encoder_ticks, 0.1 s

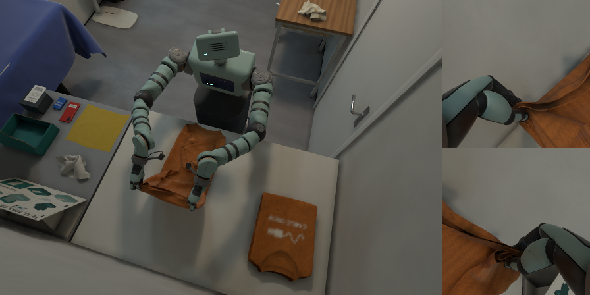R joints 102 34 -49 52 63 -76 60, 794 -123 251, 33 0 -95, 95 -1 33, 0, tips 13 30 105, 17 42 106, 2 42 105. L joints 103 35 -54 51 66 -73 60, 796 123 251, 33 0 -94, -94 0 -33, 0, tips 13 -30 106, 18 -42 105, 6 -43 106. Torso joints 154. Base. Camera 974 297 1315, -40 -13 -91, -32 95 1
3204,2436,1496,2634,2768,1185,2732,0,13,30,105,17,42,106,2,42,105,3224,2450,1438,2629,2801,1216,2733,0,13,-30,106,18,-42,105,6,-43,106,154,0,0,2048

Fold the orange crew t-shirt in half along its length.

3204,2434,1496,2630,2768,1187,2730,0,16,58,92,16,25,97,4,35,101,3224,2448,1438,2625,2802,1218,2730,0,15,-60,92,16,-24,97,5,-34,101,154,0,0,2048
